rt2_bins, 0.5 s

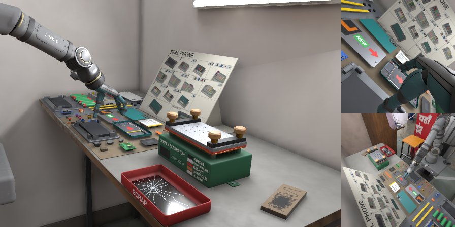R 495 32 59, -1 0 -100, 100 1 -1, 81, tips 13 -11 103, 18 89 104, 3 89 105. Base. Camera 98 -946 353, 53 80 -26, 84 -54 4

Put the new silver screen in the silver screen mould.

0 162 209 122 128 128 128 0 128 128 128 128 128 128 128 128 128 128 128 128
